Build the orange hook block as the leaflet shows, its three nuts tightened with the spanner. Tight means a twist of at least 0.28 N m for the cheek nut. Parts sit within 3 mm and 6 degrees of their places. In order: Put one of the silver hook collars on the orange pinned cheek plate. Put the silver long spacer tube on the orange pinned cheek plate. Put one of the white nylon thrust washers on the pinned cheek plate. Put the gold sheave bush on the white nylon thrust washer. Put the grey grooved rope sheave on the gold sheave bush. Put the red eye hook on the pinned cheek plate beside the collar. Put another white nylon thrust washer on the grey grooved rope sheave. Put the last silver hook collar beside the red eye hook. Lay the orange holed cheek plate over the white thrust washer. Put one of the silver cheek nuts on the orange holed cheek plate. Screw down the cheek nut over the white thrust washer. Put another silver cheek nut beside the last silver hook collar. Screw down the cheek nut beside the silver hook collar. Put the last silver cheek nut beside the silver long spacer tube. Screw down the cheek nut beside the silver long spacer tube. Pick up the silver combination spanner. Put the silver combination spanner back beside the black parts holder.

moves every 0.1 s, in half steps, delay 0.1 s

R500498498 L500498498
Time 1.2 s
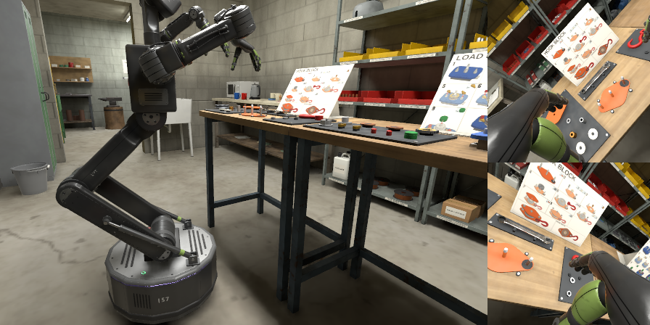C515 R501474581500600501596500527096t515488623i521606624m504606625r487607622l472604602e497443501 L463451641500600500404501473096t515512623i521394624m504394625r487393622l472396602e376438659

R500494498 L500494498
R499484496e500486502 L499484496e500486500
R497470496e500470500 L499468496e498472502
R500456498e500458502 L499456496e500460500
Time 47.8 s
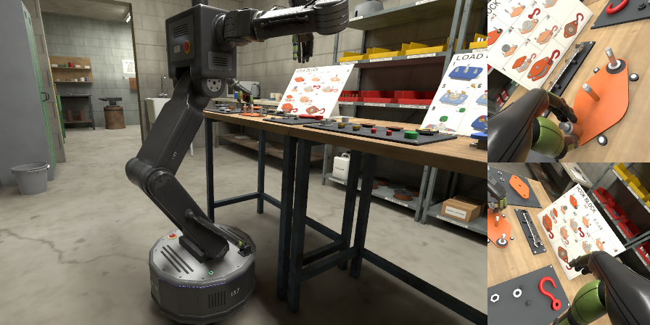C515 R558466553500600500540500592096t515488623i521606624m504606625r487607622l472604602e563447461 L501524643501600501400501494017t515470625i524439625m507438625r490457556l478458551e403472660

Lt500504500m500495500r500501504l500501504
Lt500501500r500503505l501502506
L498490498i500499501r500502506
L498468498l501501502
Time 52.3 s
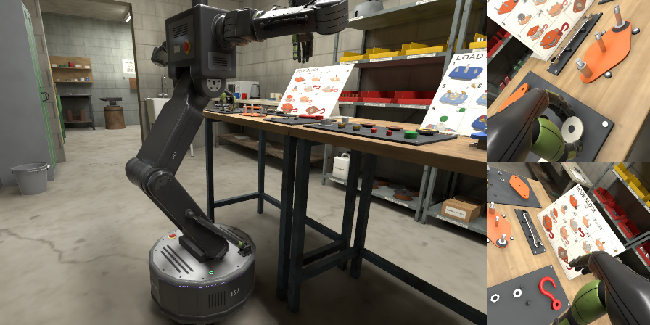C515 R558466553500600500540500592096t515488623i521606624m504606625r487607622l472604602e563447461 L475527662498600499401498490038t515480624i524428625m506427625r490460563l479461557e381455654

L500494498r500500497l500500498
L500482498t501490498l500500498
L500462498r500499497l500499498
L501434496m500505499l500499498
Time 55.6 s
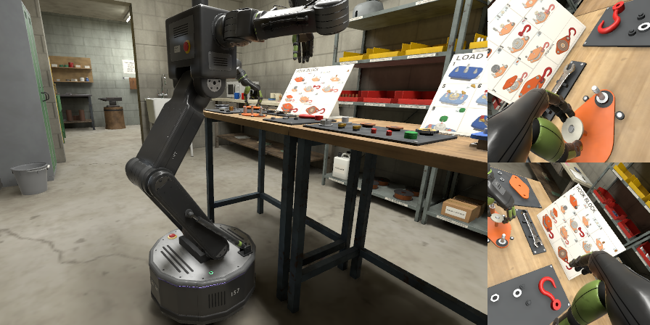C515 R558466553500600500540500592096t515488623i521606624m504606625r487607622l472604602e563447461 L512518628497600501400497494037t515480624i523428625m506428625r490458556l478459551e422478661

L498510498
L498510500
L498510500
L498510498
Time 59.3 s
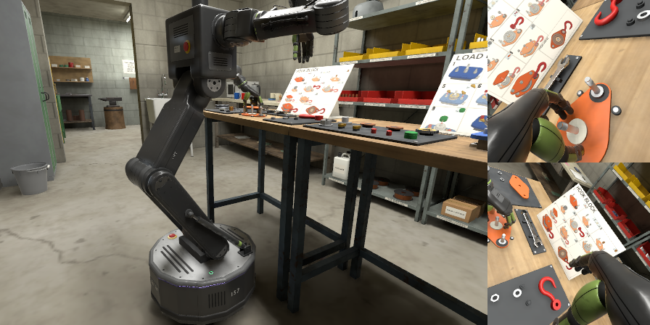C515 R558466553500600500540500592096t515488623i521606624m504606625r487607622l472604602e563447461 L511525628497600501400497494051t515486624i524420625m506421625r490460563l478460557e420482659

L488412514500508500500t500498500i500501500r500500503l501501502
L477422536500510500500t500494500i500503500m500503500r500499501l501501500
L464444560500514500500t500499500i500501500m501500500r500499501l501501501
L455470575500516498500t500495500i500503500m500503500r500499500l500500499
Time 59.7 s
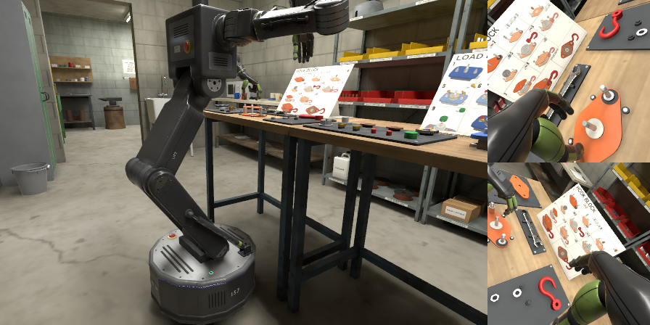C515 R559466553500600500540500592096t515488623i521606624m504606625r487607622l472604602e563447461 L508508633498600502400498500046t515483624i524422625m506422625r490460565l479461559e418473663

L450488584500516498500t500499500i500501500m500501500r500500501l500500501
L448498587498516498500t500495500i500503500m500503500r500500499l500500499
L450500586498518500500t500499500i500501500m500501500r500500501l500500501
L452500586500518500500t500501500i500501500m500501500
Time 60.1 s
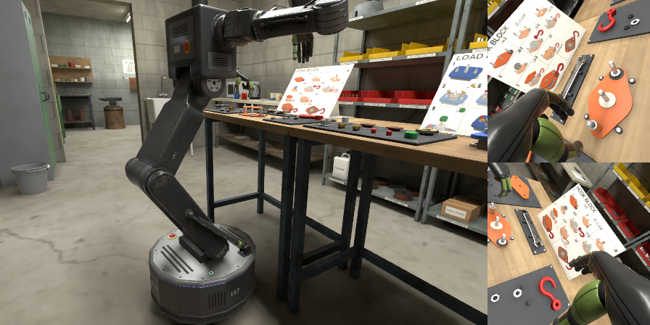C515 R558466553500600500540500592096t515488623i521606624m504606625r487607622l472604602e563447461 L498506651499600501401499512041t515480624i524424626m506424625r490460566l479461559e402465662

L452498586500518498500r500500501
L450500584500518498500e473478492
L450502584500516500500e481484495
L452504584500516500500e492494497
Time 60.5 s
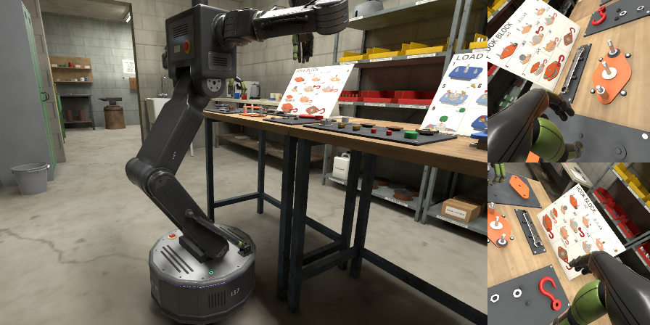C515 R558466553500600500540500592096t515488623i521606624m504606625r487607622l472604602e563447461 L487506670500600501403500524042t515482624i524424626m506425625r490460566l479461560e393460659

L457516577500514500500e498504498
L466534558500510500500e502506500
L479546535500506500500
L490544516
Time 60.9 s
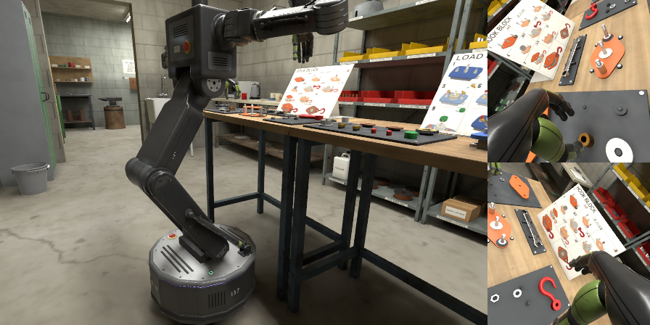C515 R558466553500600500540500592096t515488623i521606624m504606625r487607622l472604602e563447461 L479511685500600500405500533042t515482624i524424626m506425625r490460566l479461560e392460659

L496534503
L499516496
hold
L500498498
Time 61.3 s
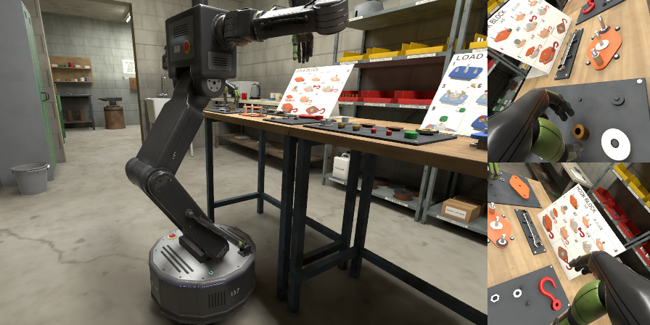C515 R558466553500600500540500592096t515488623i521606624m504606625r487607622l472604602e563447461 L478517686500600500406500533042t515482624i524424626m506425625r490460566l479461560e393462659

hold
L500502498
L502512500
L502526500
L502534500
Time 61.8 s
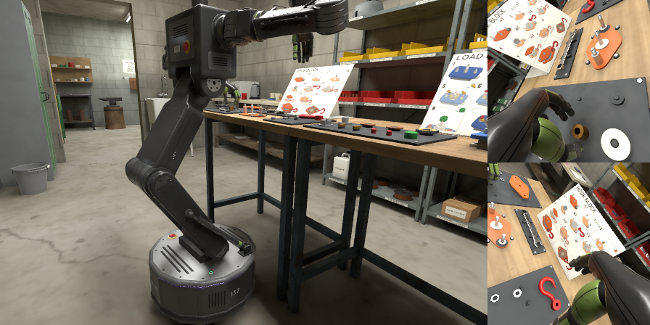C515 R558466553500600500540500592096t515488623i521606624m504606625r487607622l472604602e563447461 L478519686500600500406500533042t515482624i524424626m506425625r490460566l479461560e393462659

L500532498
L500522498
L500510498
hold
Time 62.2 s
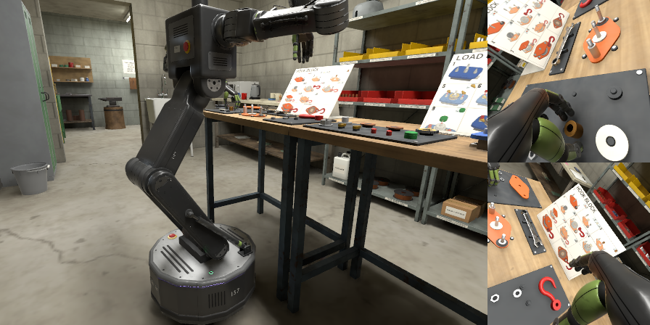C515 R558466553500600500540500592096t515488623i521606624m504606625r487607622l472604602e563447461 L479525686500600500406500533042t515482624i524424626m506425625r490460566l479461560e395465659

hold
Lt500496500i500504500m500503500
Lt500495500i500505500m500505500
Li500505500
Lt500496500i500506500m500505500
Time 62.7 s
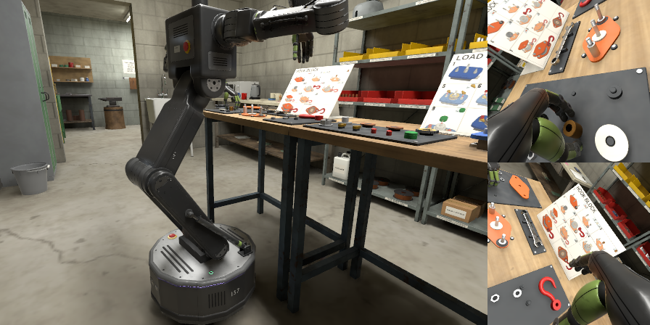C515 R558466553500600500540500592096t515488623i521606624m504606625r487607622l472604602e563447461 L479526686500600500406500533037t515479624i524427626m506427625r490460566l479461560e395465659

Lt500496500i500505500m500505500
Lt500496500i500506500m500505500
Lt499496500i500506500m500505500
Lt499496500i500506500m500505500
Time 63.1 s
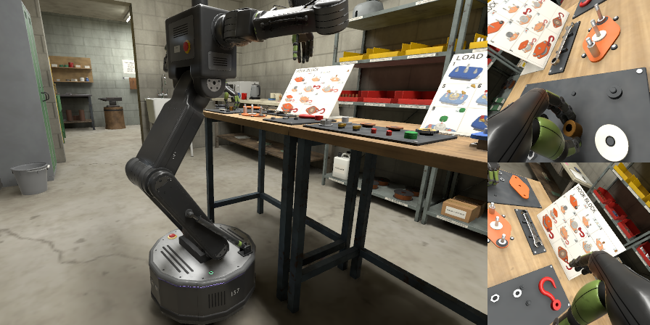C515 R558466553500600500540500592096t515488623i521606624m504606625r487607622l472604602e563447461 L479526686500600500406500533026t516474624i524434626m506433625r490460566l479461560e395465659

Lt500495500i500506500m500505500
Lt500500499i500501500m500505500
Lt500497499i500503499m500501500
Lt501490497i499506498m500503498r500500498l500500499
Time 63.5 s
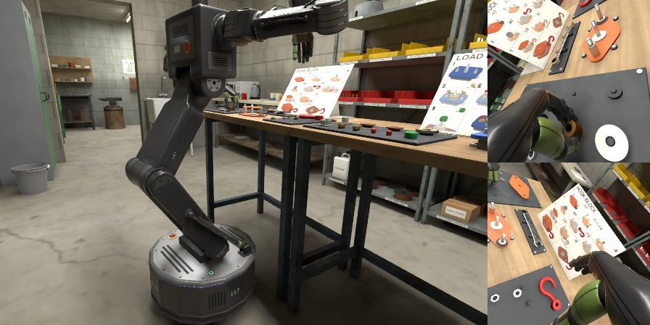C515 R558466553500600500540500592096t515488623i521606624m504606625r487607622l472604602e563447461 L479526686500600500406500533020t515473625i524438626m506438626r490460566l479461560e395465659

Lt501484496i499508497m500504497r500500497l501500497
Li499507498
Lt501487497r500500497l501499497
Lt502487497i498507498m500505498r500500497l501500497
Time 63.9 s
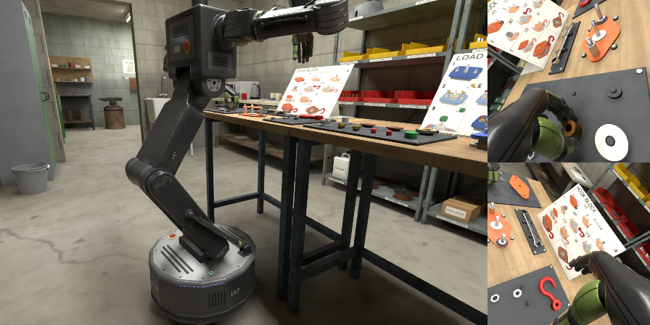C515 R558466553500600500540500592096t515488623i521606624m504606625r487607622l472604602e563447461 L479526686500600500406500533018t514472624i524439626m506438625r490460564l479461558e395465659

Lr500500497
Lr500500497l500500498
hold
Lr500500497l500500498
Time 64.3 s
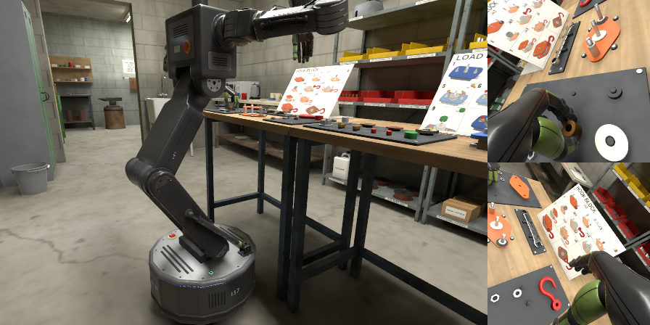C515 R558466553500600500540500592096t515488623i521606624m504606625r487607622l472604602e563447461 L479526686500600500406500533018t514471624i524438626m506438625r490460560l479460554e395465659

hold
Lr500499498l500499498
L499498496
hold
Lt503487497r499499499l500499499
hold
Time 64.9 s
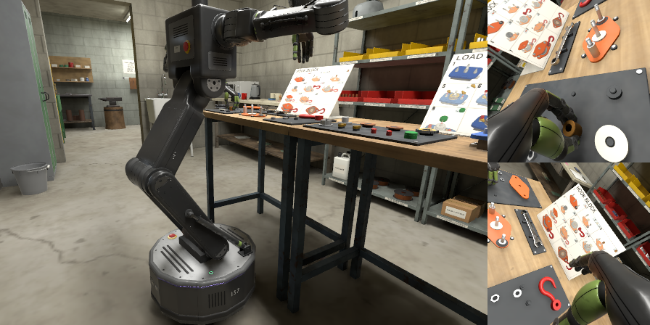C515 R558466553500600500540500592096t515488623i521606624m504606625r487607622l472604602e563447461 L479526686500600500406500533018t514471624i524438626m506438625r491459557l479459552e395465659

hold
L500480498r500499499
L500458498
L501428494
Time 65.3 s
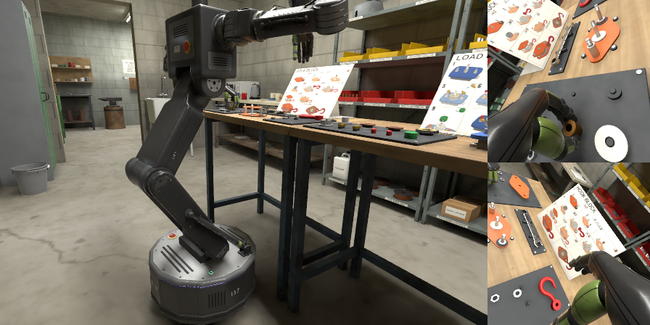C515 R558466553500600500540500592096t515488623i521606624m504606625r487607622l472604602e563447461 L479525686500600500406500533018t515471624i524438626m506438625r490458556l478459551e394465659

L508408483500498500500
L520418457500494500500t501486496i499509497r500499500
L534442432500492502500t501484496i498510497m499506498
L544470415500492502500t501482495m499507498
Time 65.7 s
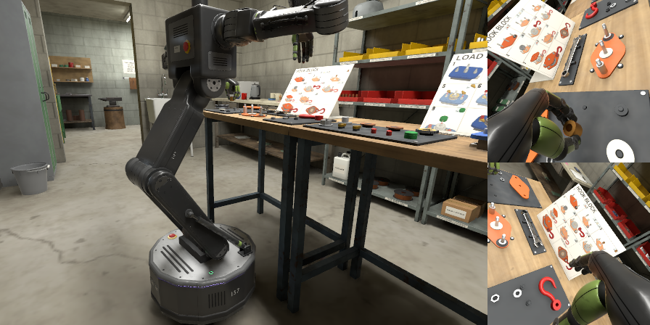C515 R558466553500600500540500592096t515488623i521606624m504606625r487607622l472604602e563447461 L481509682500600500405500531018t515471624i524438626m506438625r490458556l478459551e393460659

L549486408502492500500t502482495
L548496404500492500500i498511496m500507497
L549496406500490498500t502483495
L547496406502490500500e540512512
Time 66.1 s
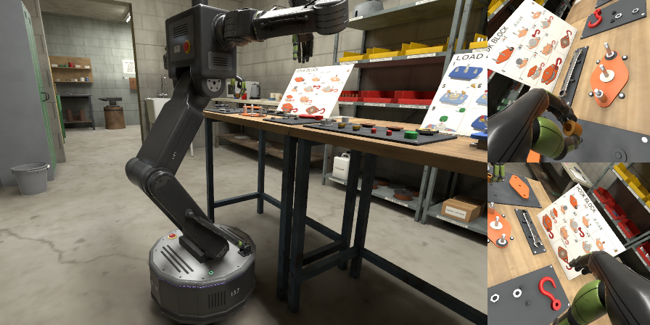C515 R558466553500600500540500592096t515488623i521606624m504606625r487607622l472604602e563447461 L491505663499600501403499526018t515471624i524438626m506438625r490457556l478459551e396461660

L547496406502490500500
L549496406500490500500
L547498408500492500500
L544500417500494498500
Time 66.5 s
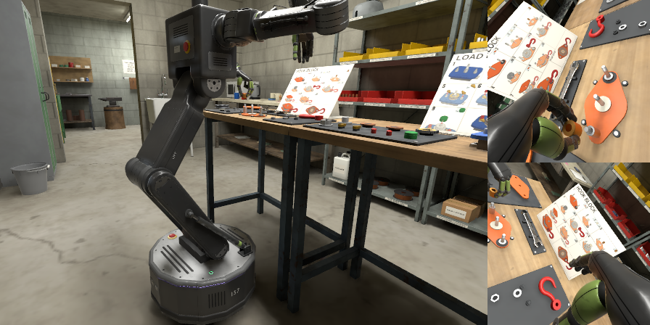C515 R558466553500600500540500592096t515488623i521606624m504606625r487607622l472604602e563447461 L502505643499600502402499519017t515471624i524439626m506439625r490457556l478459551e406465663

L536506430500494498500
L523516450
L512522472
L502516490
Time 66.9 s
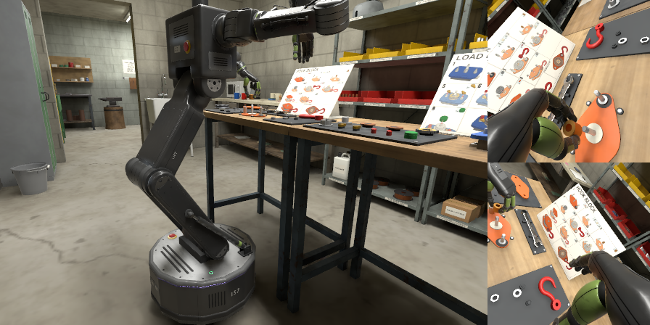C515 R559466553500600500540500592096t515488623i521606624m504606625r487607622l472604602e563447461 L511507628499600502401499515018t515471624i524439626m506439625r490457556l478459551e420471663

hold
hold
L498498498
hold
L498502500498500500500
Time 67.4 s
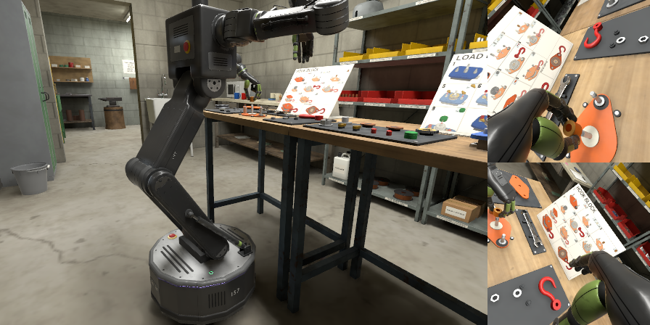C515 R558466553500600500540500592096t515488623i521606624m504606625r487607622l472604602e563447461 L511510627499600502401499515018t515471624i524439626m506439625r490457556l478459551e421473663

L496508501496500499500
L494510501
L496508503498498498500
L501506504
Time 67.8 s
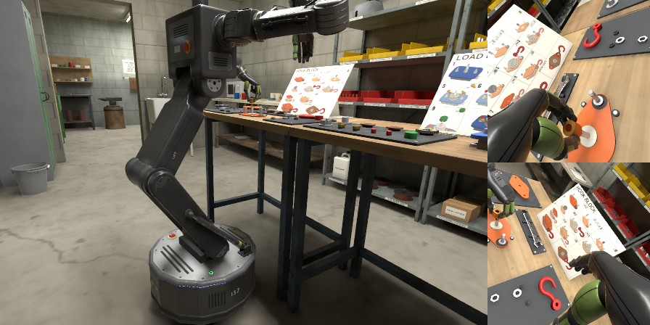C515 R558466553500600500540500592096t515488623i521606624m504606625r487607622l472604602e563447461 L511512627500600500401500515018t515471624i524439626m506439625r490457556l478459551e419474662

L503508504
L500510500
L498510498
L498508498
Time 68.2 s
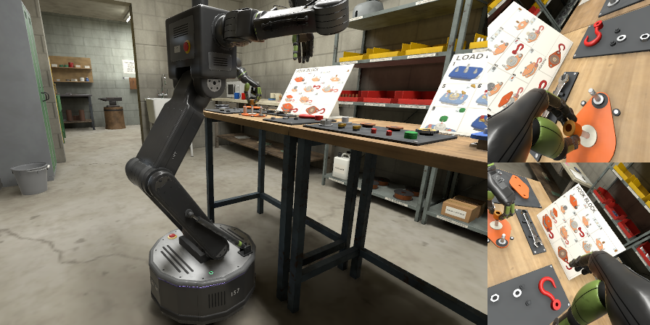C515 R558466553500600500540500592096t515488623i521606624m504606625r487607622l472604602e563447461 L511514628500600499401500514017t515471624i524439626m506439625r490457556l478459551e419475662

L498508500
L498510500
L498510498
L498510498
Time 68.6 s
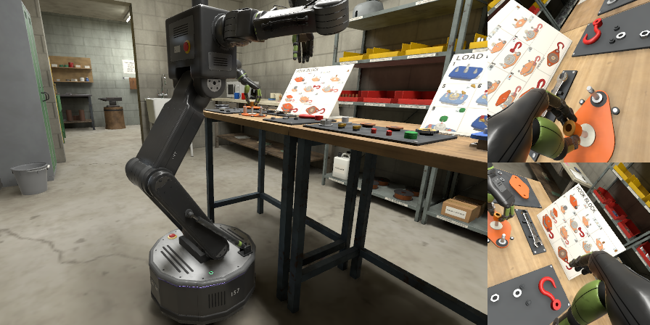C515 R558466553500600500540500592096t515488623i521606624m504606625r487607622l472604602e563447461 L511517628500600500401500514018t515471624i524439626m506439625r490457556l478459551e418476662

L498508500
L498508498
L498508498
L498510498
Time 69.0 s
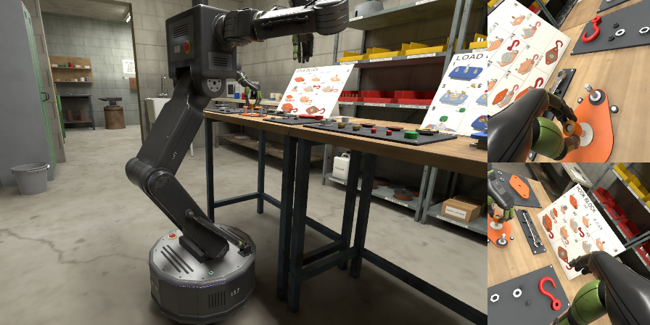C515 R558466553500600500540500592096t515488623i521606624m504606625r487607622l472604602e563447461 L511519628500600500401500514017t515471624i524439626m506438625r490457556l478459551e418477661

L498510498
L498510498
L498510498
L498508498
